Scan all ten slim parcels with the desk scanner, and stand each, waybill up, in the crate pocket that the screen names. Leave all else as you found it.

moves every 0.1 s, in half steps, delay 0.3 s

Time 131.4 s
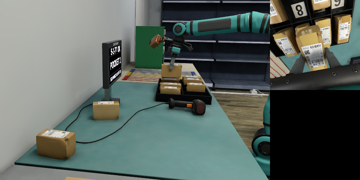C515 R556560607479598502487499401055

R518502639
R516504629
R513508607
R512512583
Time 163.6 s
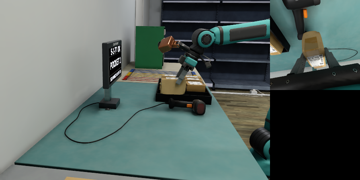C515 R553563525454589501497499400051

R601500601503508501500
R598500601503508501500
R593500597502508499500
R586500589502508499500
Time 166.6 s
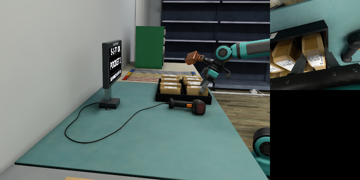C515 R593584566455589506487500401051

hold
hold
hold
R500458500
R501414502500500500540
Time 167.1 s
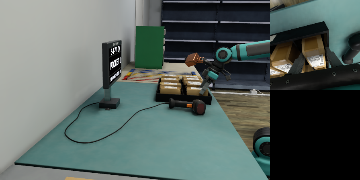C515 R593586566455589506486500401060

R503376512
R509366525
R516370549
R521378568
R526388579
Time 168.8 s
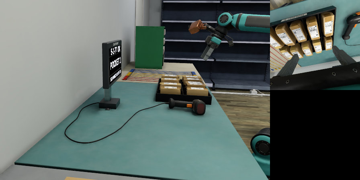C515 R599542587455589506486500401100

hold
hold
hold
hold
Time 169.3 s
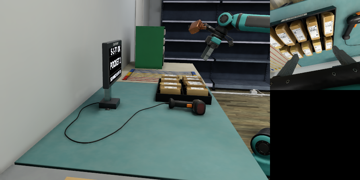C515 R599542587455589506486500401100

done
